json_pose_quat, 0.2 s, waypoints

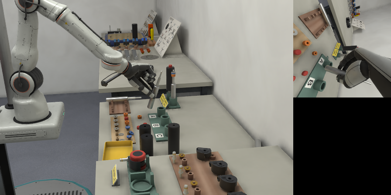R 632 21 152, 66 -16 -74, 25 97 1, 19, tips 22 47 176, 34 87 177, 8 87 178, -15 61 80, -31 59 73. Base. Camera 428 -1482 701, 11 93 -35, 99 -12 -3
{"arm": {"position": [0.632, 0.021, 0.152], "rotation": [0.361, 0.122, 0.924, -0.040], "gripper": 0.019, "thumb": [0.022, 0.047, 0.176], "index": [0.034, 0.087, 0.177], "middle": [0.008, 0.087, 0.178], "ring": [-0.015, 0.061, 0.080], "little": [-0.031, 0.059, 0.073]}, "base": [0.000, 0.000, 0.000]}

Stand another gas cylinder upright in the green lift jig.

{"arm": {"position": [0.652, -0.004, 0.160], "rotation": [0.432, 0.139, 0.889, -0.064], "gripper": 0.004, "thumb": [0.024, 0.081, 0.163], "index": [0.031, 0.071, 0.172], "middle": [0.008, 0.068, 0.170], "ring": [-0.015, 0.061, 0.079], "little": [-0.030, 0.059, 0.073]}}
